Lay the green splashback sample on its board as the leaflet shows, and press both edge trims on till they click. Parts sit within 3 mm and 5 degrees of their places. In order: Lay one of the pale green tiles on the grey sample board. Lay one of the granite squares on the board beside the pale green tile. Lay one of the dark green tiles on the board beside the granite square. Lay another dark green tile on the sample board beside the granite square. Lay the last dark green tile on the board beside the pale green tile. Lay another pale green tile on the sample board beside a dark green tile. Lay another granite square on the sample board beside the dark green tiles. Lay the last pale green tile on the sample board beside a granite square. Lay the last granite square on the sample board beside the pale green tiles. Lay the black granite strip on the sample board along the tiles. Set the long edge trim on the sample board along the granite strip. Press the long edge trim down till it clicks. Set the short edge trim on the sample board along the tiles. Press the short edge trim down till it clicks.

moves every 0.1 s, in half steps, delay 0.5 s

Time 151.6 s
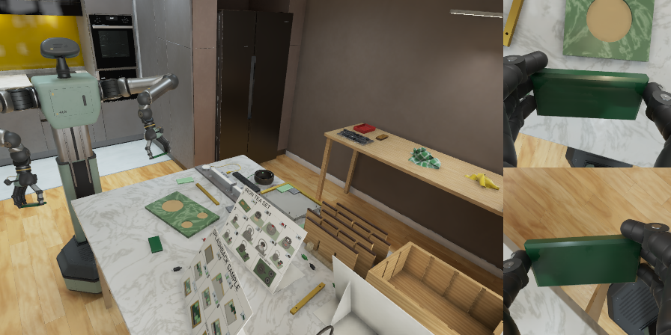C529 R259738558519591462405526514098t500439645i523537646m500555646r477554646e178641573 L388709653537587468437499423098t500560645i523458647m500445646r477445647e387630743

B500556499
B500559499
B501562499
B501565499
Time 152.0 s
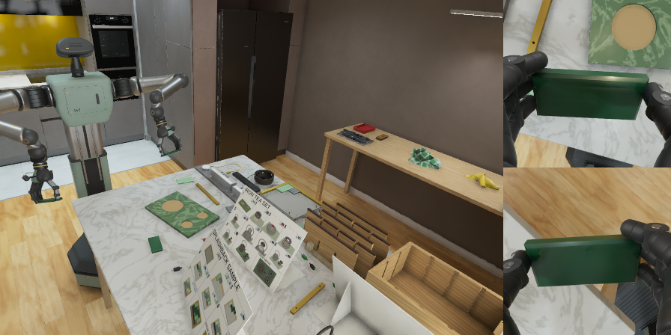C529 R273738570519591462405526515098t500439645i523537646m500555646r477554646e193641584 L402709664537587468436499423098t500560645i523458647m500445646r477445647e402630754

B501566499
B501569499
B502569499
B501570499
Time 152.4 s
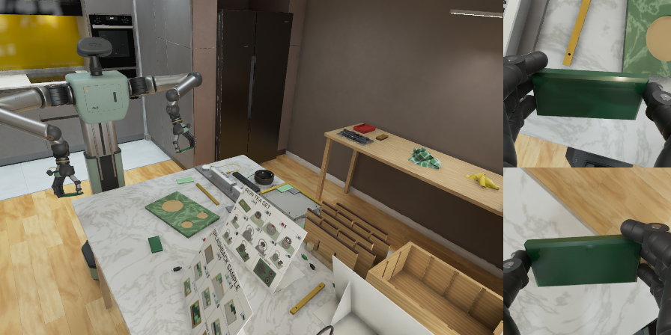C529 R289738583519591462405526515098t500439645i523537646m500555646r477554646e211641600 L419709677537587468436499423098t500560645i523458647m500445646r477445647e421630768

B501572499
B501573498
B501573498
B501573499
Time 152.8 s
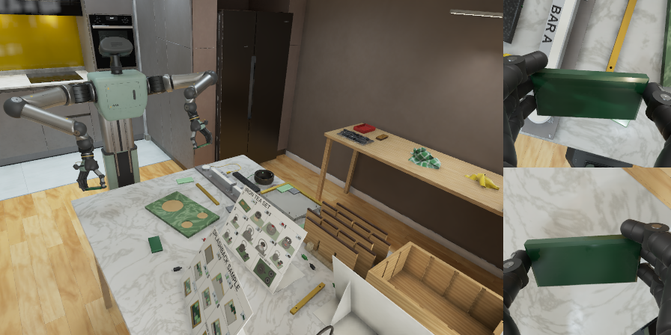C529 R314738603519591462405526515098t500439645i523537646m500555646r477554646e234641618 L445709696537587468436499423098t500560645i523458647m500445646r477445647e445630786

B501574499
B501573499
B501573499
B502571499
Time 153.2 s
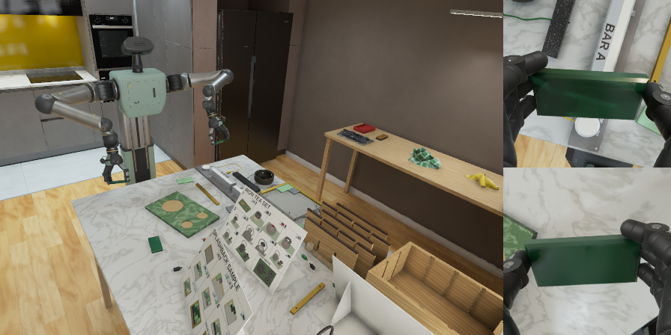C529 R339738622519591462405526516098t500439645i523537646m500555646r477554646e259641637 L469709715537587467436499423098t500560645i523458647m500445646r477445647e470630804

B501570499
B501569498
B501566498
B501565499
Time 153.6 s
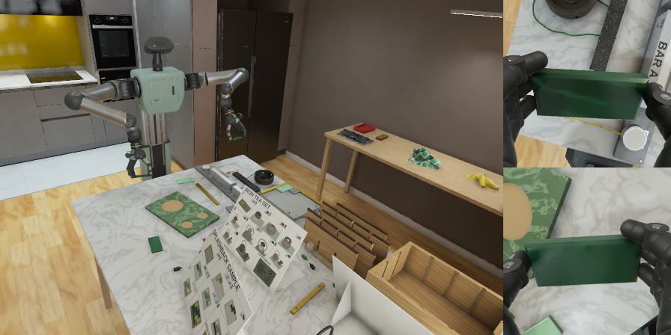C529 R364738641518591462405526516098t500439645i523537646m500555646r477554646e284641657 L495709734537587467435499424098t500560645i523458647m500445646r477445647e496630823

B501563499
B501560499
B501558499
B501555499
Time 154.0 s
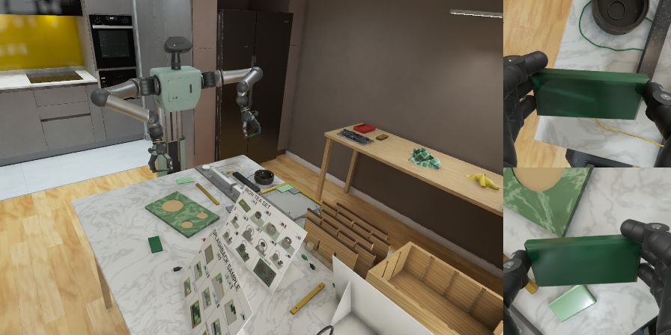C529 R389738660518591462405526516098t500439645i523537646m500555646r477554646e308641676 L520709752536587467435498424098t500560645i523458647m500445646r477445647e521630841

B501552499
B501548499
B501544499
B500541499
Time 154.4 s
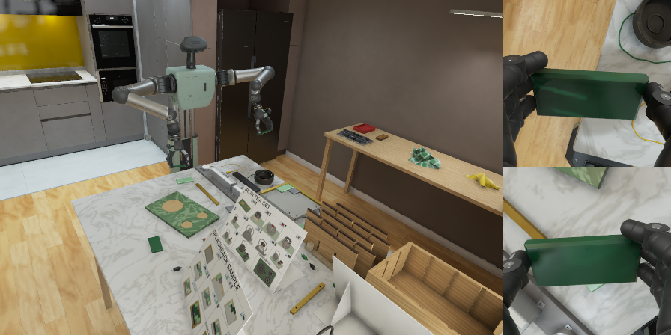C529 R410738676518591462405526517098t500439645i523537646m500555646r477554646e330641693 L542709768536587467435498424098t500560645i523458647m500445646r477445647e543630857

B500536500
B500532500
B501529499
B501525499
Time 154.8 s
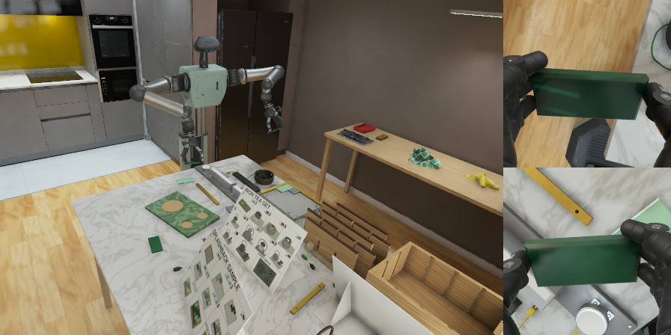C529 R429738690518591462405526517098t500439645i523537646m500555646r477554646e348641706 L561709781536587467435498424098t500560645i523458647m500445646r477445647e562630871

B500520500
B500515500
B500511500
B500506500
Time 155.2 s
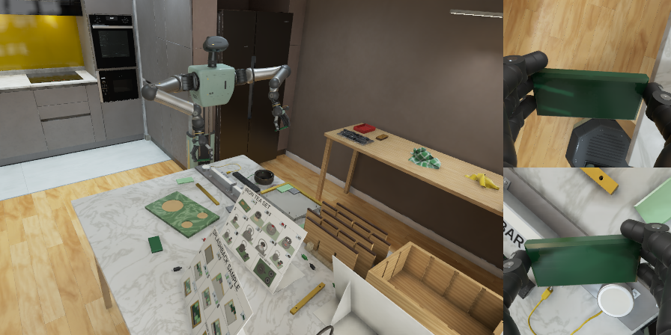C529 R442738700518591462405526517098t500439645i523537646m500555646r477554646e361641716 L573709791536587467434498424098t500560645i523458647m500445646r477445647e575630880

B500502499
B500503495
B500508489
B500513482
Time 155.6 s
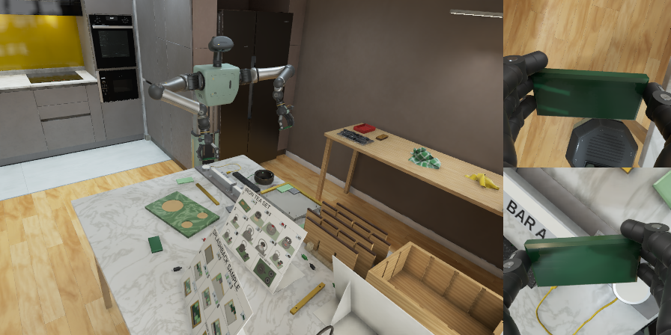C529 R449738705518591462405526517098t500439645i523537646m500555646r477554646e369641722 L581709796536587467434498425098t500560645i523458647m500445646r477445647e582630885

B501517476
B501522470
B501527463
B501531457
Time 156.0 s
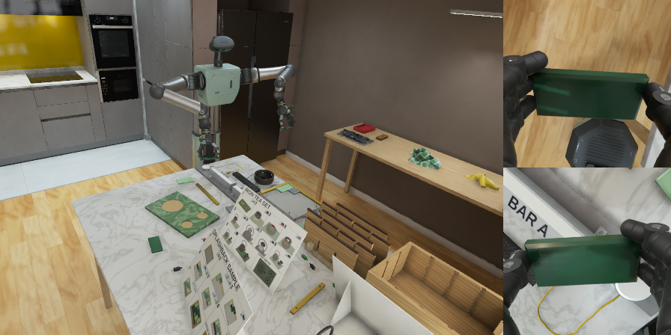C529 R449738706518591462405526518098t500439645i523537646m500555646r477554646e370641723 L582709796536587466434498425098t500560645i523458647m500445646r477445647e584630886

B501534451
B502538446
B503542441
B503545436
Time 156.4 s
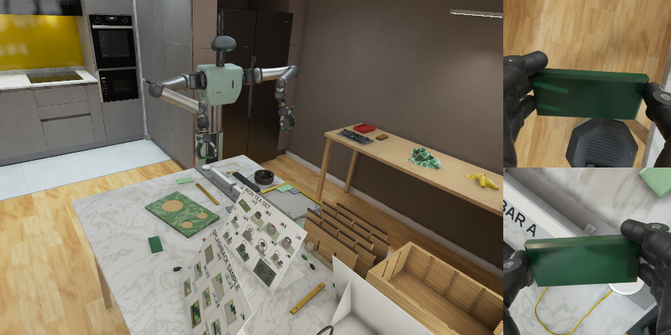C529 R445738710515591460407526524098t500439645i523537646m500555646r477554646e367641733 L583709790534587464429499430098t500560645i523458647m500445646r477445647e592630880

B503547433
B503551427
B503554424
B504555422
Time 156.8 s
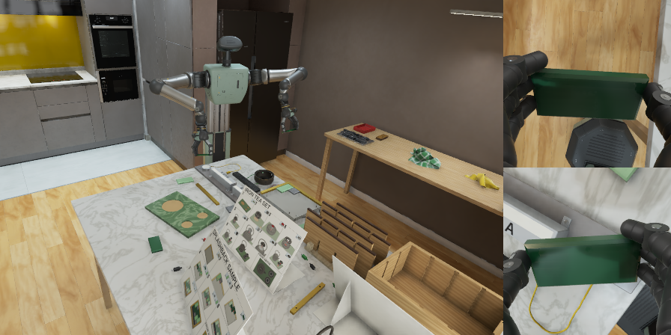C529 R436738719509591459411526538098t500439645i523537646m500555646r477554646e362641753 L585709778528587460419499441098t500560645i523458647m500445646r477445647e607630865

B505557420
B504558418
B504558417
B505559415
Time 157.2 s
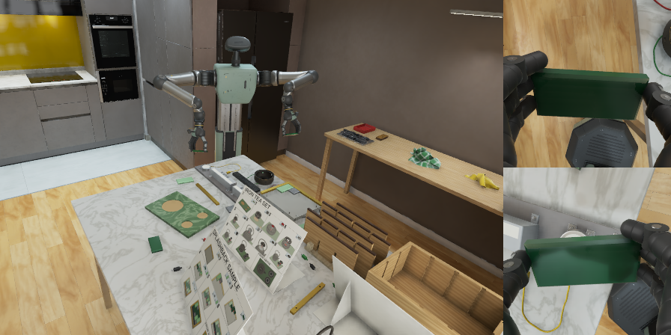C529 R427738733500591458421526555098t500439645i523537646m500555646r477554646e362641782 L585709761519587455409499459098t500560645i523458647m500445646r477445647e624630842

B505559416
B504560416
B504558418
B504556420
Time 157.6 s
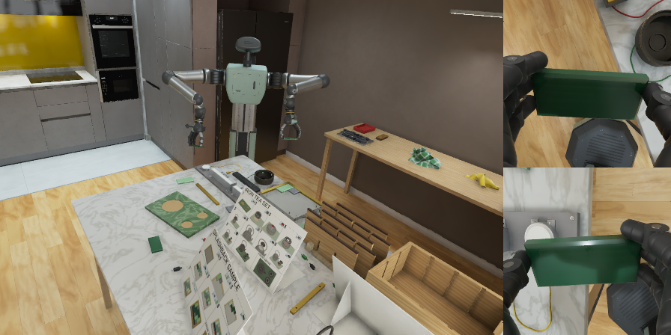C529 R421738753490591459436526573098t500439645i523537646m500555646r477554646e369641816 L580709741508587451402498482098t500560645i523458647m500445646r477445647e637630810

B504555423
B504554424
B504551427
B503548431
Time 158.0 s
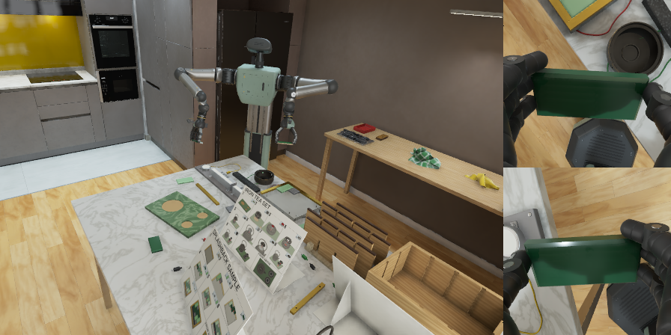C529 R418738774480591463457526587098t500439645i523537646m500555646r477554646e384641848 L570709722495587451400499508098t500560645i523458647m500445646r477445647e643630774

B503546435
B502543439
B502540444
B502535451
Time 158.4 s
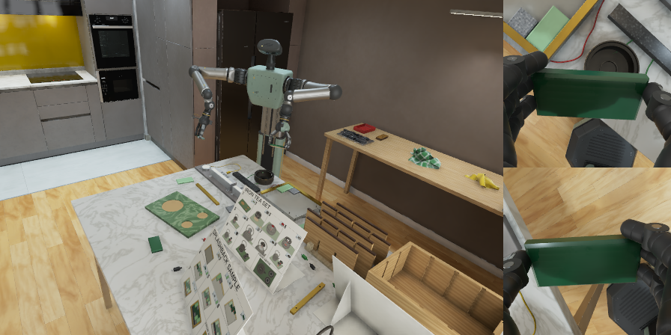C529 R422738794472591469479526594098t500439645i523537646m500555646r477554646e406641874 L556709707483587454405498531098t500560645i523458647m500445646r477445647e640630740

B501531456
B501526462
B501522468
B501519474
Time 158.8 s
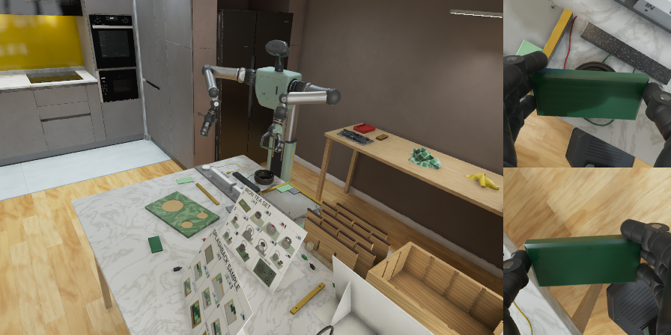C529 R428738810466591475499526597098t500439645i523537646m500555646r477554646e429641891 L542709698474587458413498550098t500560645i523458647m500445646r477445647e630630713

B500513481
B500509488
B500504495
B499504499
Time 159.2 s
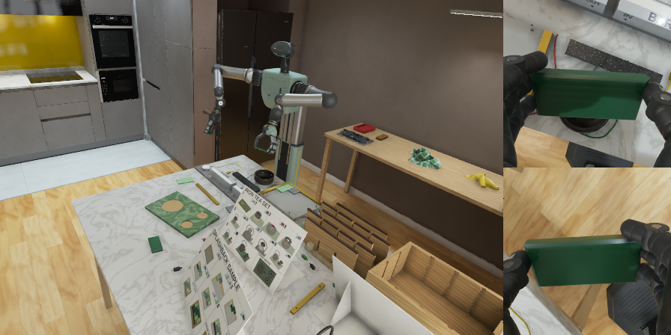C529 R434738819463591480512526596098t500439645i523537646m500555646r477554646e446641900 L532709692469587462421498561098t500560645i523458647m500445646r477445647e621630696

B498508500
B497516500
B497524500
B495532500
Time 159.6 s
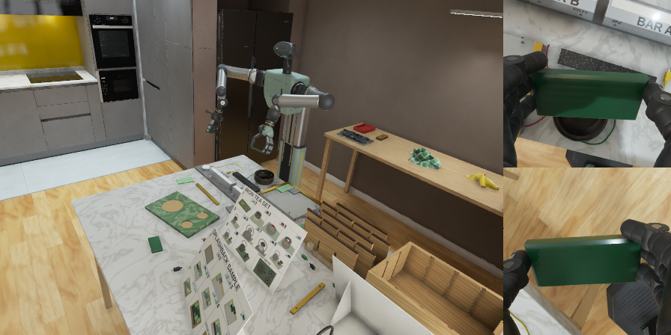C529 R437738823462591482518526595098t500439645i523537646m500555646r477554646e454641903 L527709691467587464425498566098t500560645i523458647m500445646r477445647e617630689

B494538500
B493543500
B492549500
B491554500
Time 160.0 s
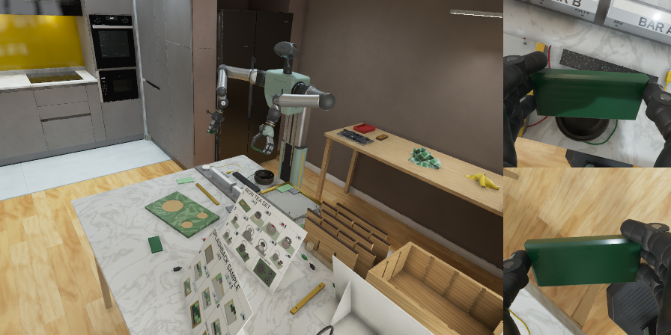C529 R439738822462591482518526595098t500439645i523537646m500555646r477554646e457641901 L528709690467587464425499566098t500560645i523458647m500445646r477445647e619630686

B491559500
B491562500
B490565500
B489567500
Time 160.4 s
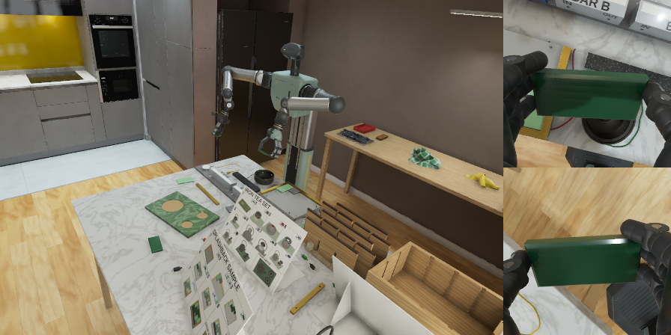C529 R451738810462591482518526595098t500439645i523537646m500555646r477554646e468641890 L541709677467587464425498566098t500560645i523458647m500445646r477445647e631630675

B489569499
B489570499
B489570500
B489568500
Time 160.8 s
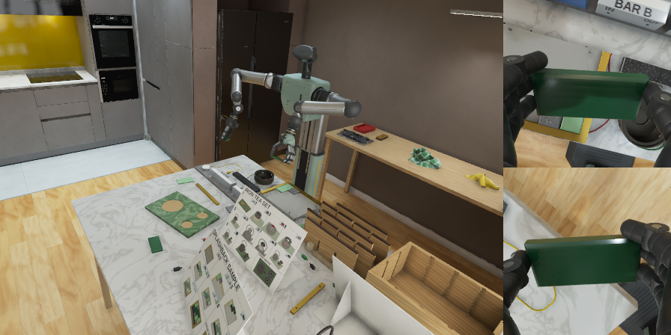C529 R467738795462591482518526595098t500439645i523537646m500555646r477554646e487641872 L556709662467587464425499566098t500560645i523458647m500445646r477445647e649630657

B490567500
B490564500
B490561500
B491556500
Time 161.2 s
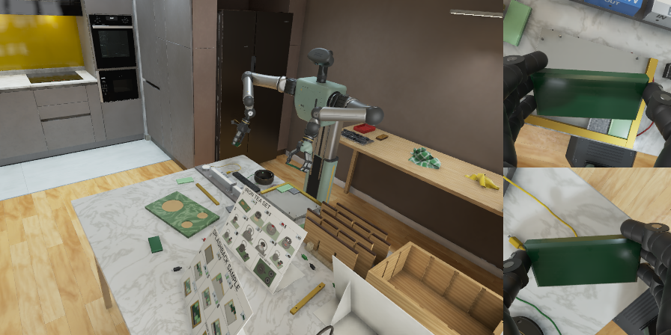C529 R491738771462591482518526595098t500439645i523537646m500555646r477554646e509641851 L581709638466587464425499566098t500560645i523458647m500445646r477445647e671630635

B492551500
B493547500
B494540499
B495533500
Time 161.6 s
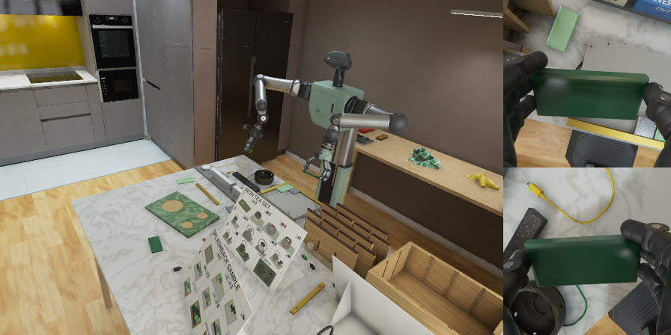C529 R513738750461591482518526595098t500439645i523537646m500555646r477554646e530641830 L602709617466587464425498566098t500560645i523458647m500445646r477445647e692630615

B495527500
B497521500
B498513500
hold
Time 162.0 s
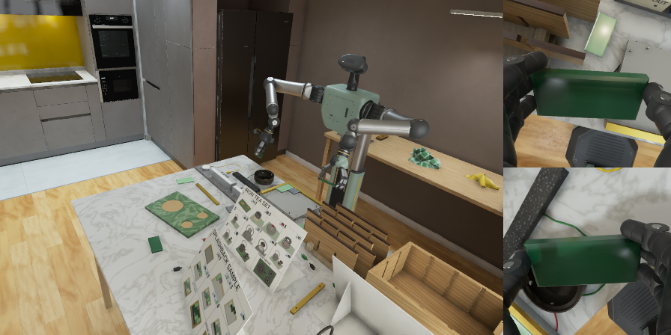C529 R530738733461591483518526595098t500439645i523537646m500555646r477554646e547641813 L619709600466587464425498566098t500560645i523458647m500445646r477445647e708630598

hold
hold
hold
hold
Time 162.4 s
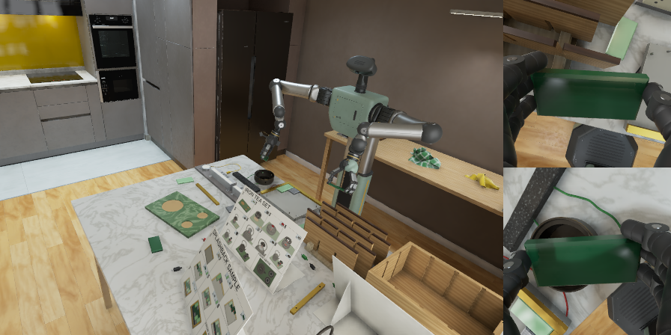C529 R538738725461591483518526595098t500439645i523537646m500555646r477554646e556641805 L627709592466587464425498566098t500560645i523458647m500445646r477445647e717630589

hold
hold
hold
hold
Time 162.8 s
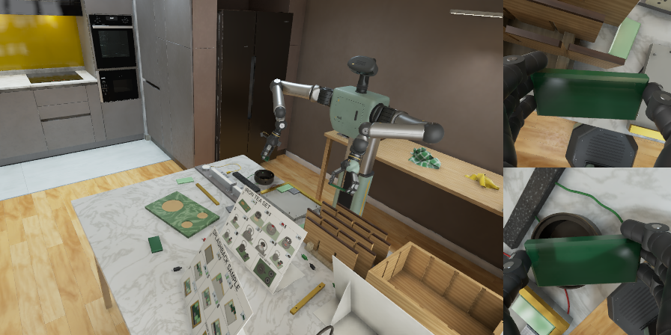C529 R539738724462591482518526595098t500439645i523537646m500555646r477554646e557641804 L628709591466587464425499566098t500560645i523458647m500445646r477445647e718630589

L485506518502502499500
L468516536504506501500
L453526550504508501500
L444532559506510500500
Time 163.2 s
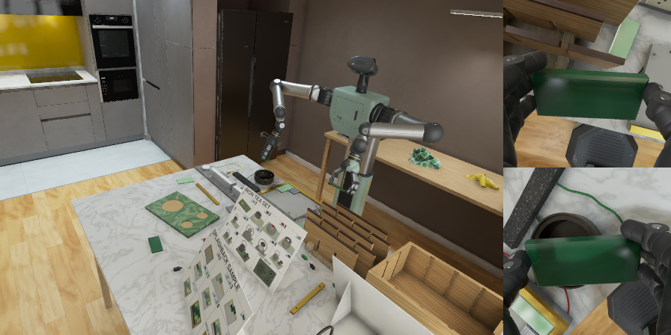C529 R539738724461591482518526595098t500439645i523537646m500555646r477554646e557641804 L629709591466587464425498566098t500560645i523458647m500445646r477445647e718630589

L438536565507512502500
L438540565507512502500e421510503
L443542562507512502500e424516507
L443546562508512504500e427522510
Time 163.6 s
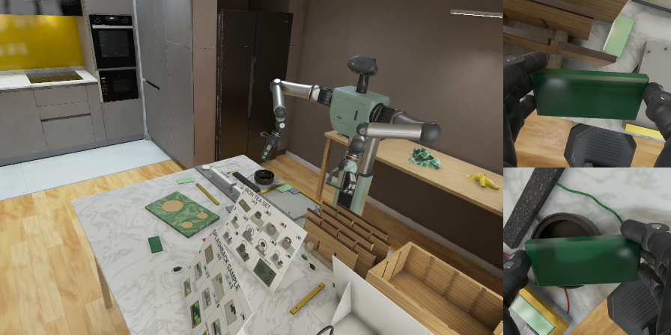C529 R539738724461591482518526595098t500439645i523537646m500555646r477554646e557641804 L626710594466587466426498567098t500560645i523458647m500445646r477445647e714630588

L444550559508510504500
L445554557506510504500
L449554555506510500500
L455556553507510496500
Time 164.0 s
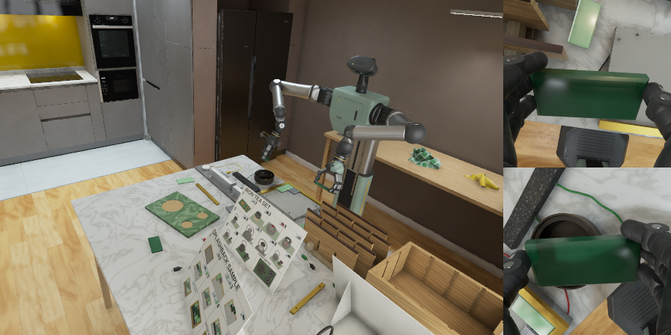C529 R539738724462591482518526595098t500439645i523537646m500555646r477554646e557641804 L611720608463589473432494573098t500560645i523458647m500445646r477445647e696631588

L465552546509508489500
L475548538511506482500
L486536528509502478500
L498528518507500477500
